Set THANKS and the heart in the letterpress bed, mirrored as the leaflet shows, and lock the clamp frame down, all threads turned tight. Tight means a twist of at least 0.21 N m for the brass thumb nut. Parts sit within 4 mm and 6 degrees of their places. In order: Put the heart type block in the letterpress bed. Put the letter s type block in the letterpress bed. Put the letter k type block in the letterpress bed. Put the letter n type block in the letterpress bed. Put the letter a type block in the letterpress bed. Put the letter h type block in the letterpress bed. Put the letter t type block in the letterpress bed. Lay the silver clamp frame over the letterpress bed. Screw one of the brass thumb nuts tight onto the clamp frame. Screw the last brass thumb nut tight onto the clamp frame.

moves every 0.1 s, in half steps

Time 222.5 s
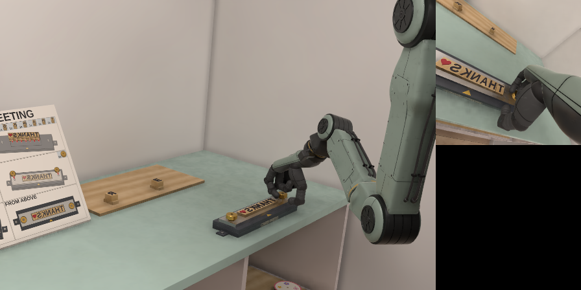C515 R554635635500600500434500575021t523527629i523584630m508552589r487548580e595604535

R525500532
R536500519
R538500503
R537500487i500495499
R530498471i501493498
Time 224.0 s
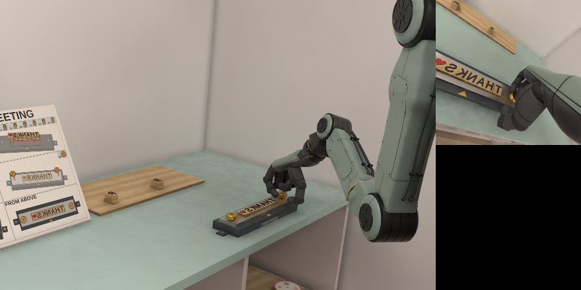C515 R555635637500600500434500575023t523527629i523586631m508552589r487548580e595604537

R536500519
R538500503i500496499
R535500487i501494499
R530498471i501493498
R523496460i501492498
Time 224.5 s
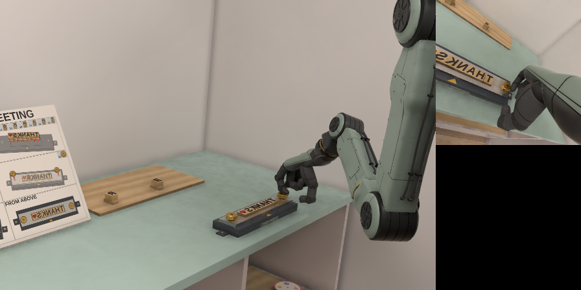C515 R564635639500600501435500576024t523527629i522589632m508552589r487548580e596604537

R506494451i501492498
R490494451i501494499
R469500465i500499500
R455506486i500503501
R457508514
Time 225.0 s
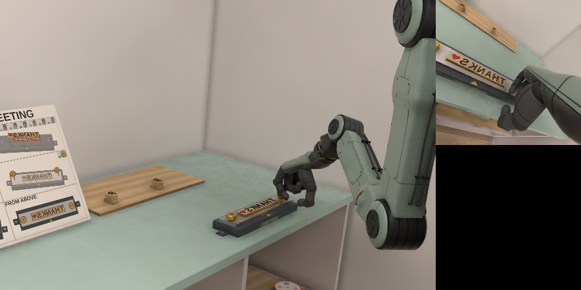C515 R559634629500600501435500576020t523527629i523582630m508552589r487548580e596604529

R469506537
R488504545
R508502543
R525498532i499502500
R536498521i498500500
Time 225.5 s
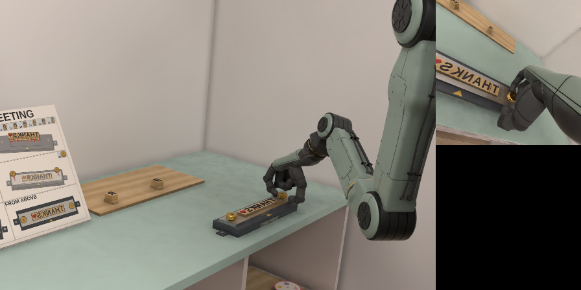C515 R556635639500600500434500575024t523527629i523588631m508552589r487548580e595604539

R538500503
R537500487i500495499
R530498471i501493498
R523496460i501491498
R506494451i501491497
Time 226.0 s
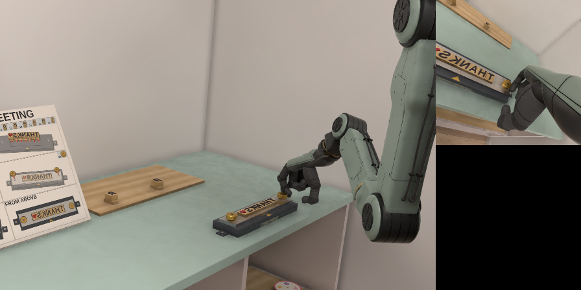C515 R565634636500600500435499576023t523527629i522586630m508552589r487548580e596604535

R490494451i500495498
R471500466i500498499
R455506486i500502501
R455508514i499503502
R467506537
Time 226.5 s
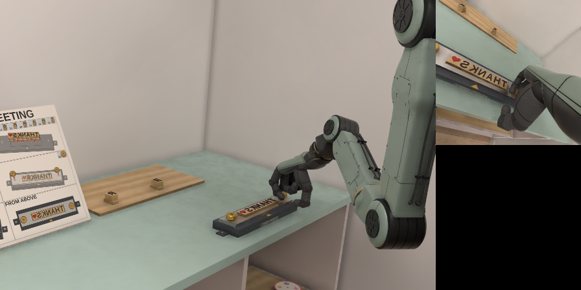C515 R556635630500600500435500576021t523527629i523583630m508552589r487548580e596604530

R490502545
R510500543i500501500
R525500534
R534498527i499502500
R520500522i499497499
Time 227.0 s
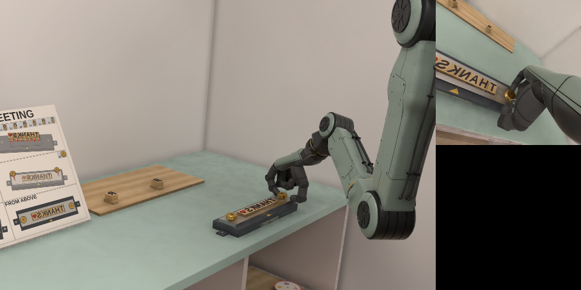C515 R557635640500600500434500575024t523527629i522589632m508552589r487548580e595604539

R496498520500500500500
R483498510500474500500i500497499
R484500501500444500500i500499500
R490502499500430500500
R492500497500432502500
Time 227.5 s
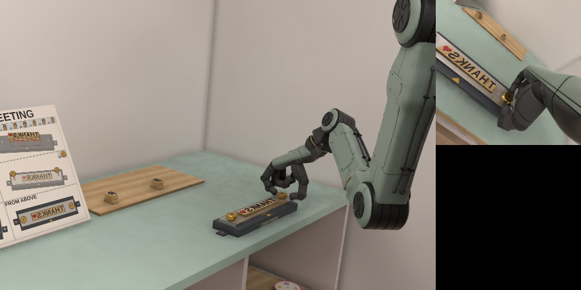C515 R555635642501600500413500549022t523527629i522585630m508552589r487548580e594602550

R496498496500456502500
R498498498
hold
R500500500498500500500
hold
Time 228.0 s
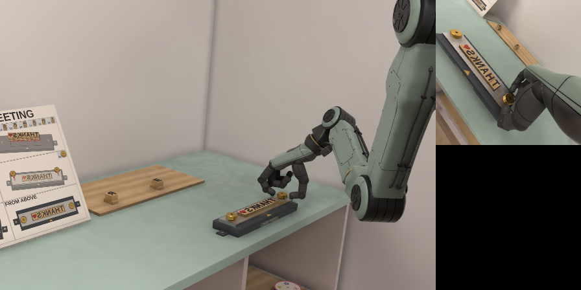C515 R554635642500600500405500530022t523527629i522585630m508552589r487548580e594601555

R500500500500498500500t500501500i500499500
R500500500500488500500t500505500i501495500
R500502500500476500500t500508500i501492500
R500502502500468500500t499511500i501490500
R498502502500464500500t500509500i501495500
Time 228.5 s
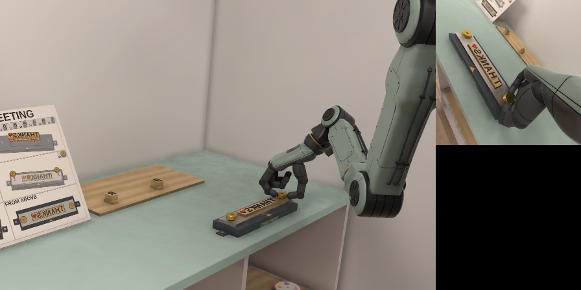C515 R554636642500600500401500515011t522534629i523578631m508552589r487548580e593599560

R498500502500472500500t500499499i500498499
R498500500500486500500t500504496i501491495m500500498r500501498
R498502500500494500500t500511493i503484492m500499496r500500496
R500500500500496500500t501511495i503487494
Rm500500496r500500496
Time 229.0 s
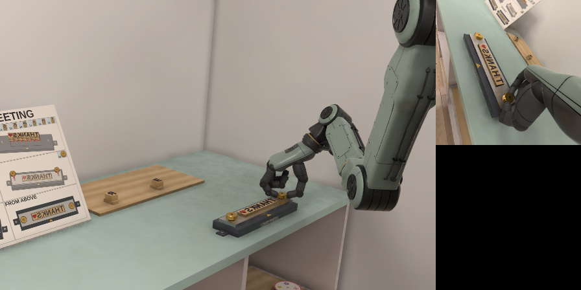C515 R554636643500600501400500500009t523535628i524575630m508551586r487548576e593598564

Rt501512495i502487494m500500496r500500497
R502498498500516500500t501514494i502485492m500500496r500500497
R502498498500536500500m500500496r500501497
R502498498500550500500t501515494i503483493m500500496r500501497
R502498498500560500500t502514494i503485494m500500496r500501497
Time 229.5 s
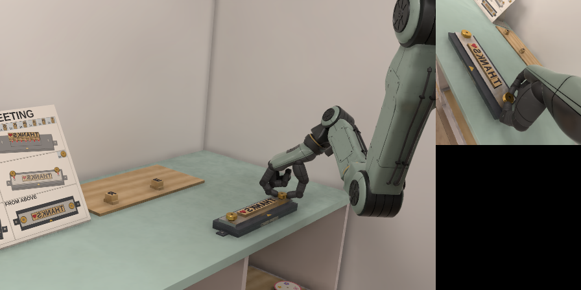C515 R554636643500600500403500523009t522535628i524575629m508552580r487549571e594600558

R504500498500568500500t503515493i503483493m500501497r500501497
R504500498500572500500t504517492i503482491
R504500498502570500500m500502499r500501498
R504498498502564500500m500502499r500502499
R504498498502542500500t506517492m500501499
